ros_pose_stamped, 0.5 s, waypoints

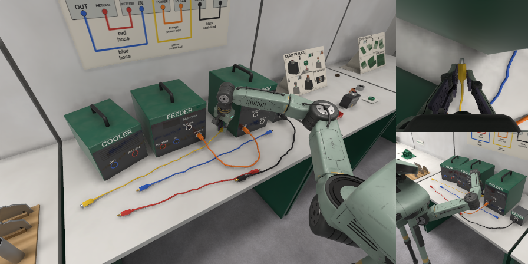R 824 -46 918, 22 -16 -96, -91 -38 -15, 18. Base. Camera 176 449 1552, 68 -37 -63, -48 -88 0
pose: {position: {x: 0.8241, y: -0.0461, z: 0.9182}, orientation: {x: 0.820, y: -0.555, z: 0.138, w: 0.005}}
gripper: {position: 0.0176}
base: {forward: 0.0000, left: 0.0000, turn_left: 0.000}

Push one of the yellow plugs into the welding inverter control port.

pose: {position: {x: 0.7348, y: -0.0613, z: 0.9631}, orientation: {x: 0.932, y: -0.341, z: 0.125, w: -0.002}}
gripper: {position: 0.0000}
